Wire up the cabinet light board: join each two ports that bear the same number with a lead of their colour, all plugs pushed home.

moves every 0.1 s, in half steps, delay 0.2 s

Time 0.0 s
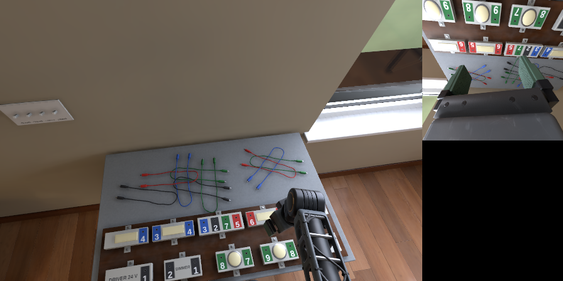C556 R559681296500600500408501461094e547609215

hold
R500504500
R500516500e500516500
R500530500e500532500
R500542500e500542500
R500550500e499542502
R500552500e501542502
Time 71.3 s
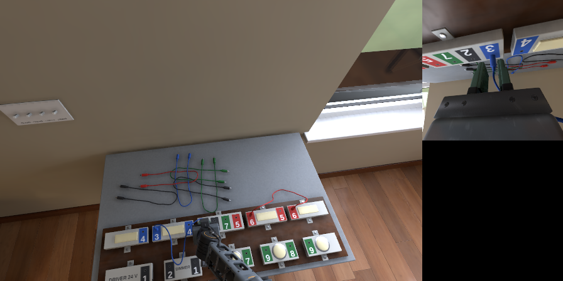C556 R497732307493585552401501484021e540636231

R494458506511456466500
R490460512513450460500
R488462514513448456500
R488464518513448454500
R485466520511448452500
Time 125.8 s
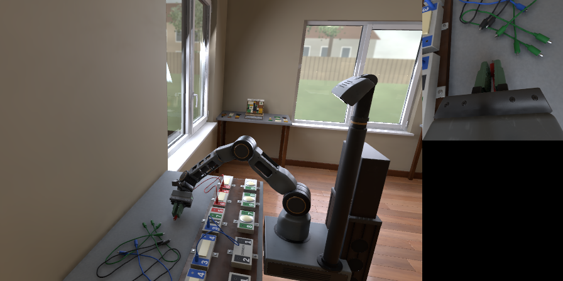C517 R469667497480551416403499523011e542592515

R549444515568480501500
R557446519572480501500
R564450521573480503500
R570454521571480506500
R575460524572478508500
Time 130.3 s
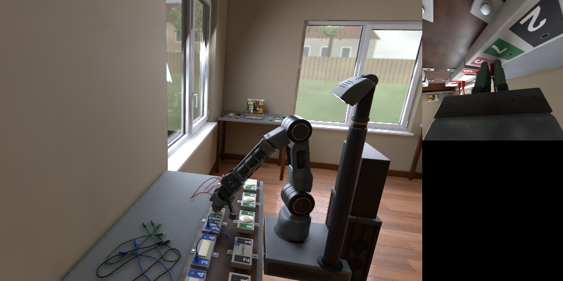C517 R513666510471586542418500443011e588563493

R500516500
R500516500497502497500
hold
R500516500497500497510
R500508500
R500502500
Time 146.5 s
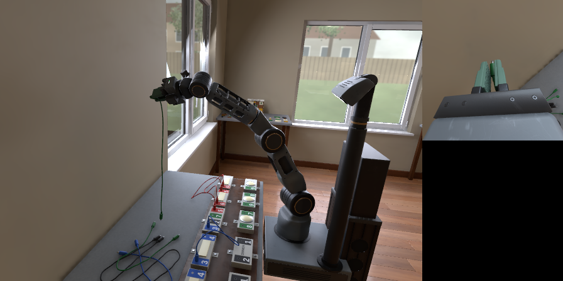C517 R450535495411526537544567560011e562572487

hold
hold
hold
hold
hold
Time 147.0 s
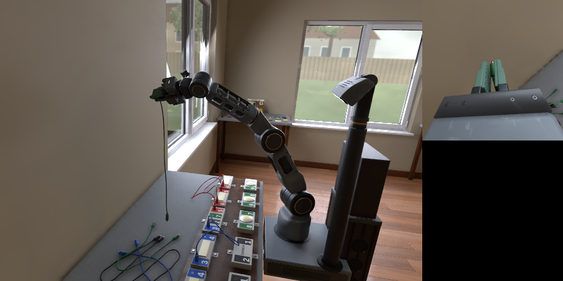C517 R450535495411526537544567560011e562572487

hold
hold
hold
hold
hold
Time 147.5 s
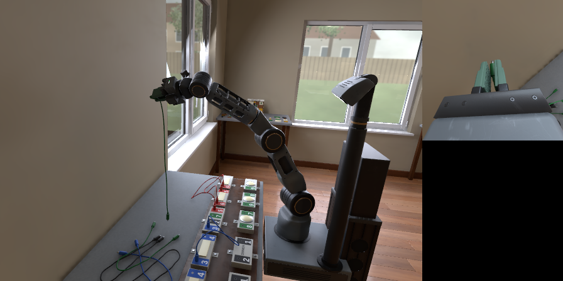C517 R450535495411526537544567560011e562572487

hold
hold
hold
hold
hold
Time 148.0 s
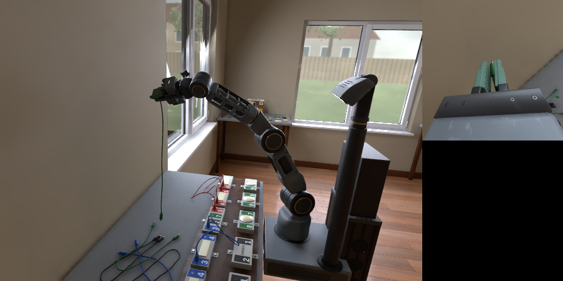C517 R450535495411526537544567560011e562572487

hold
R502498514498502501500
R509498533494506502500
R517496564489514506500
R526496591485520507500
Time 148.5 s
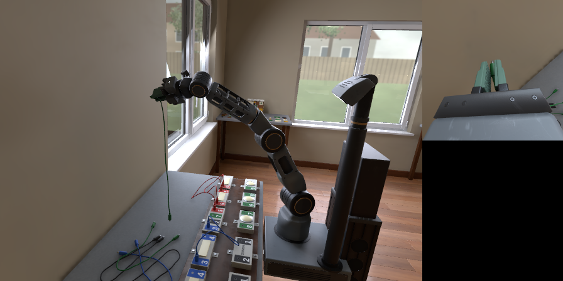C517 R450535497411526538545568559011e562572488

R529496608484524508500
R532498616484528508500
R533500618484528508500
R534498617483528512500
R535498619484530514500
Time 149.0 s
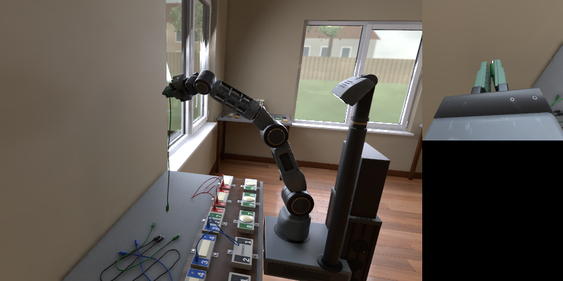C517 R457534524419526552550578538011e567569494

R533500620485530513500
R533502618486528515500
R533500620485528518500
R534500617487528519500
R532508616489528516500
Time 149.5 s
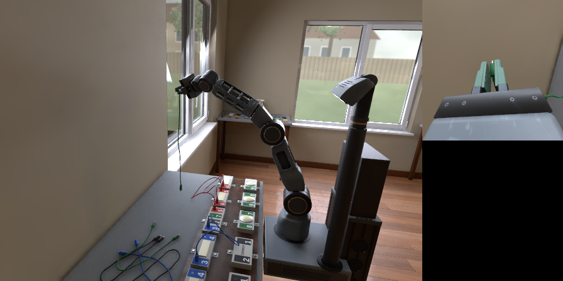C517 R467534557431525568545588513011e568569502

R532522610486528515500
R530542604485526511500
R529560596484524508500
R528568592483522506500
R527564594484522508500
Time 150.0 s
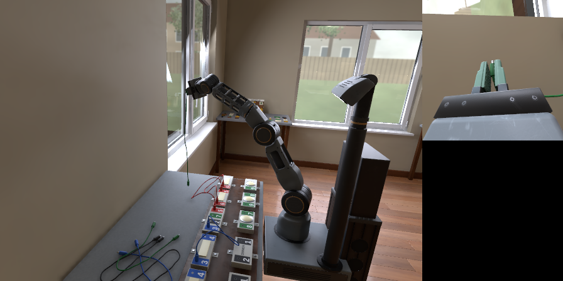C517 R476541587447527580533594490011e564573512

R528552598487522513500
R531534601492522520500
R529518594495522523500
R524520566492518520500
R515532533488512515500
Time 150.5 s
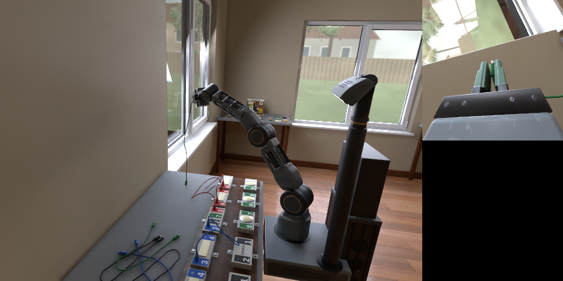C517 R484554614460531586516595473011e561579523

R510546492482508510500
R506564460475506506500
R504574436468504506500
R503576421465504509500
R504568404466504513500
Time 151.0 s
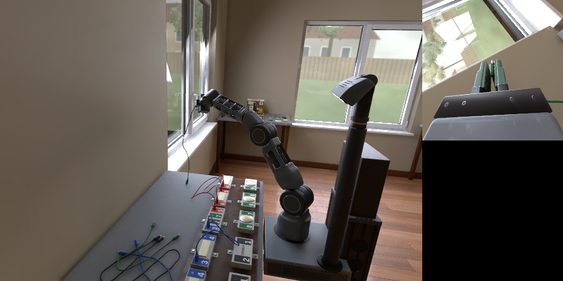C517 R487567615464542584502590456011e564578524

R503562387468504517500
R502558379468504519500
R503558375468504519500
R503556375468504517500
R503554375470504516500
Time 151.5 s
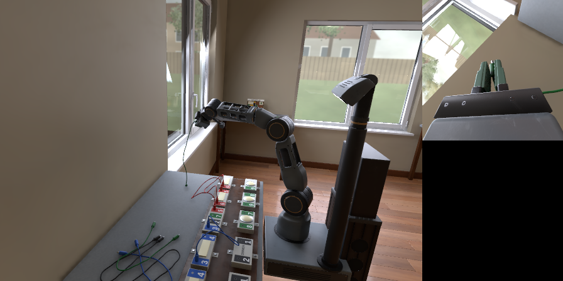C517 R487585586459559570487572432011e577567508

R501556375470504516500
R502556373470502516500
R502554373469502514500
R503554375468502513500
R506558378468504511500
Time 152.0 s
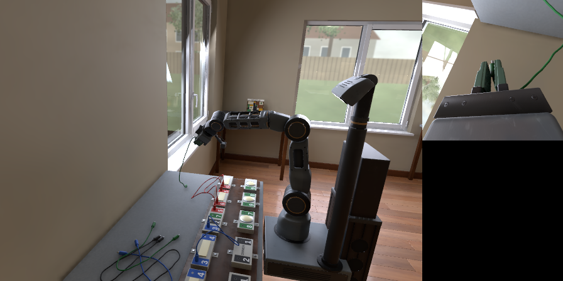C517 R489601552451569553475547416011e591563497

R514560382469506508500
R529568391470508504500
R544576403468510500500
R557586416470514497500
R562592425472518492500
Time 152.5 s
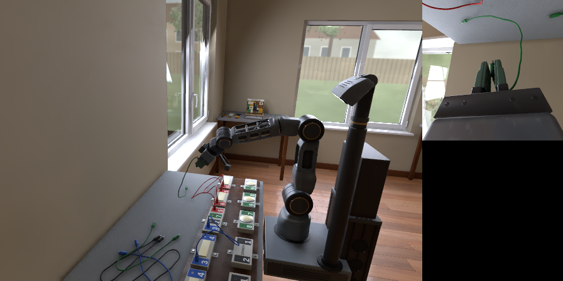C517 R494618520448577536466519408011e601562493

R558596434473518490500
R551598445477518487500
R538592462483514487500
R523578475491510490500
R513552489496506495500
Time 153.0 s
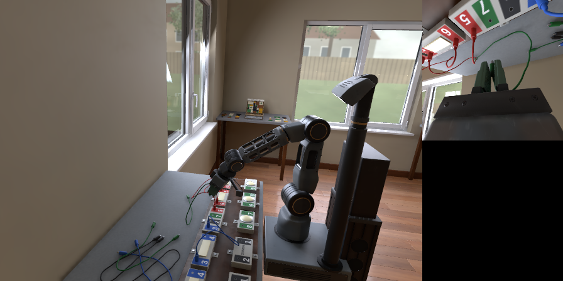C517 R509644502459588524451501413011e606563493

R505526496
R500510500497500499500
hold
R500500500500500500500
hold
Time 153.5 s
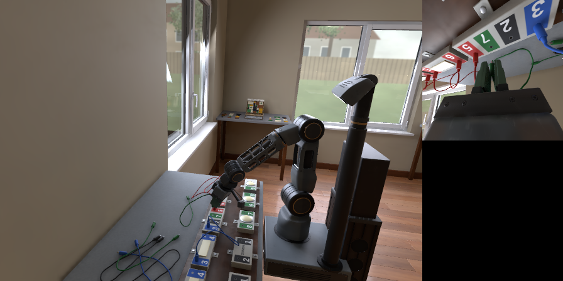C517 R511654500463591522448499414011e600562493

hold
R500516500
R502532499501500502500
R501534497
R501526497
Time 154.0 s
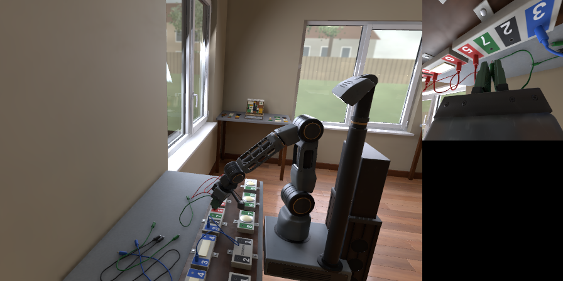C517 R512657500463590522448500414011e599562493

R500522500
R501518502
R501514502
R500514500
R500512500
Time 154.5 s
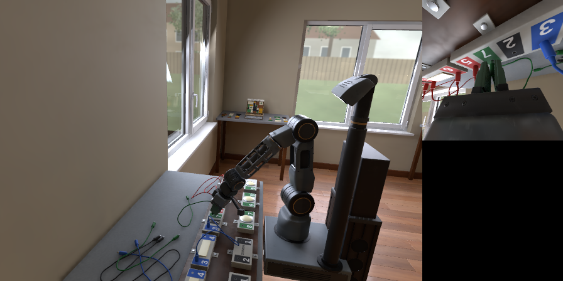C517 R512663500462590522448499414011e594562493

hold
hold
R500510500499512498500
R499514498499524498500
R497516499499526498500
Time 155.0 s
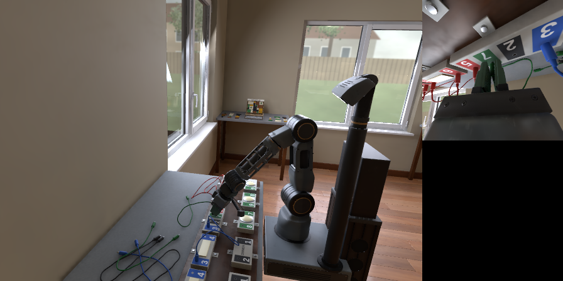C517 R512664500462590523447499415011e593563493

R499518498499524498500
R500518500499504496500
R501518502499484496500
R501516504497474499500
R501514504499474498500
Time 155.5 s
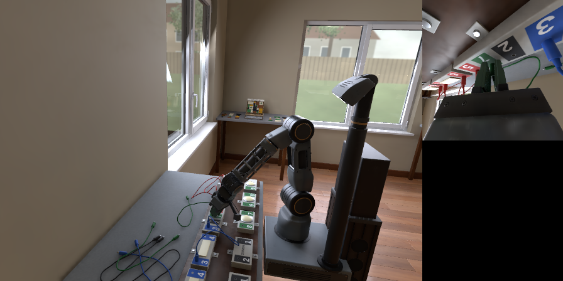C517 R511665499466589528436500423011e589563492

R501514502499484496500
R501514502499494496500
hold
hold
R500508500499498496510
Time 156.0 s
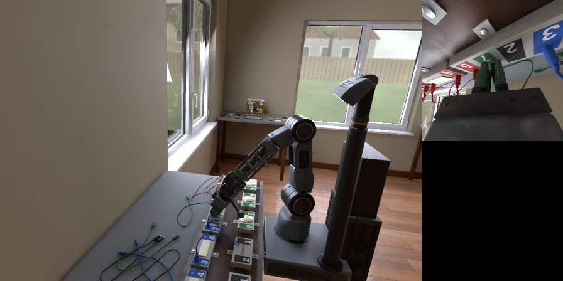C517 R512665500461589523448500415011e591563493

R502502499
hold
R502500499
R502494499
R502486499
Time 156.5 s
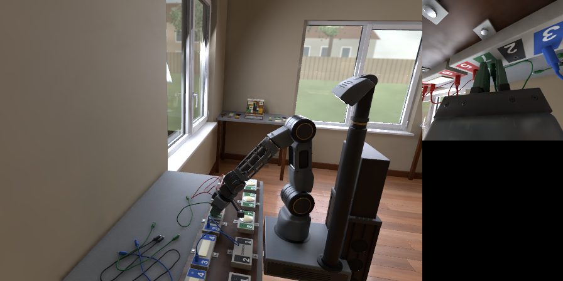C517 R512666500462590522449500414019e592563493

R505472496
R507460496
R507452496506492500500
R503448497512482498540
R496444501522468497500
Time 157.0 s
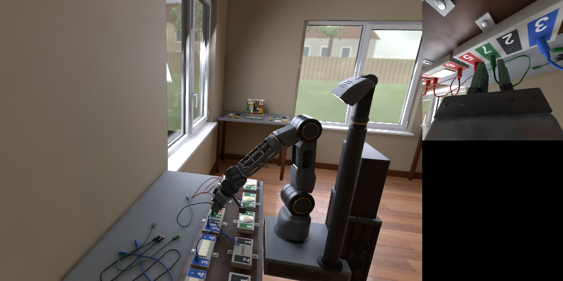C517 R513658499463590522449500414021e597562493

R490442508532458496500
R485442511539452491500
R481444513543448490500
R476444516546448487500
R473444520547452484500
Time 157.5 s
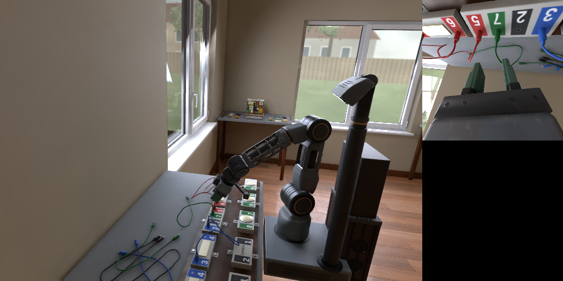C517 R511643500457584532483528405041e607563494

R467450521548456480500
R464456525549458477500
R459466528550460473500
R458478531548464467500
R457496529546468462500
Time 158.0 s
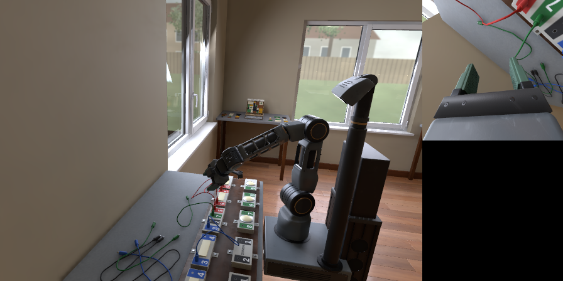C517 R503629506454574549531565431061e605562494

R459510528548470459500
R465522526544470456500
R470530523541472453500
R477536520541472451500
R480542517540472449500
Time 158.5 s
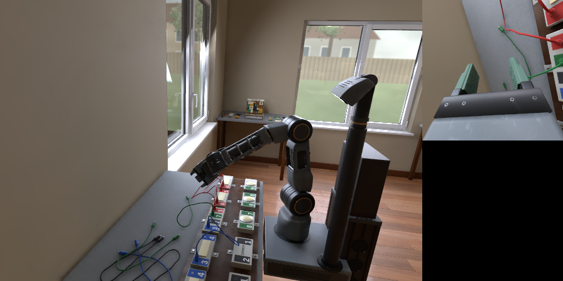C517 R492630514464565567572565476061e588563492

R484544514537474448500
R487542511536474448500
R490540508531476452500
R494536506526480458500
R497526503520486470500
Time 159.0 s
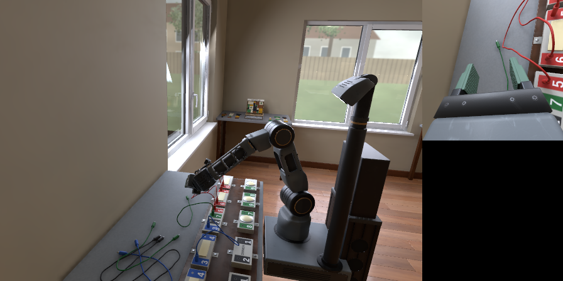C517 R487641518474553581596523515061e570568489

R499514503513490481500
R499506503
hold
R500500500
R502498499500500500500
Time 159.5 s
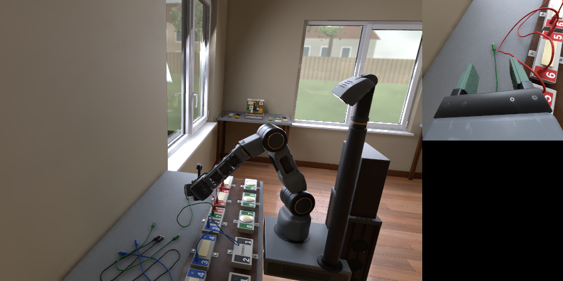C517 R486646519477547585596500526061e563571487

hold
R500500500500500500460
R500500500500500500460
R500500500500500500460
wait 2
R500500500500500500463
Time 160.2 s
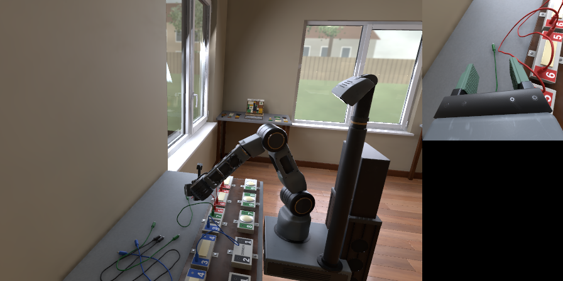C517 R486646519477547585596500526061e563571487

hold
hold
hold
hold
R499502503
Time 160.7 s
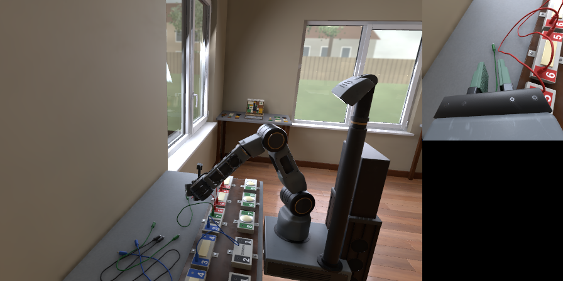C517 R486646519477547585596500526018e563571487

R496510514
R492520528
R486534547502498499500
R481546563
R480552572500496500500
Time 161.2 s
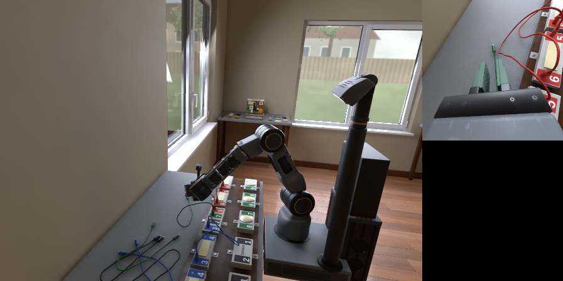C517 R485649523477547585596500527017e562572488

R481554571
R482554567500496500500
R481552565498496501500
R485542551
R489532535
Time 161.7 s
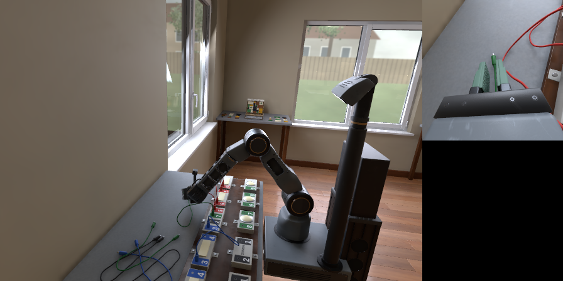C517 R479664542474546585596499529017e551579495

R490526522
R495522516
R497516509
R497510505
R499506503
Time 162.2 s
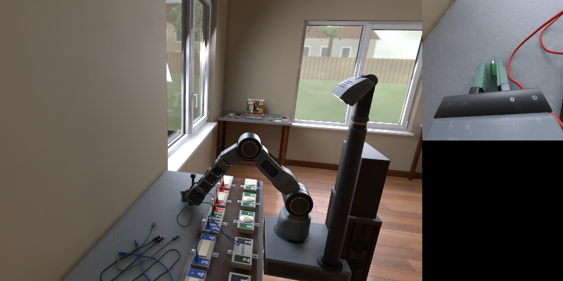C517 R476672550474547584595500530017e545585501

hold
hold
R501504502500500500484
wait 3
R501504502
hold
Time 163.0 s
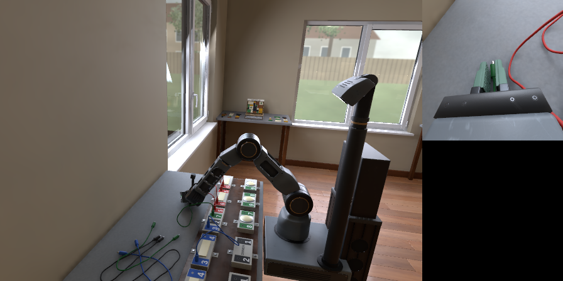C517 R476673551473546584595500530012e544586501

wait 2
R501496502
R501486502497500499500
R504466499497502499500
R509446497497506497500
R524426490494512494500
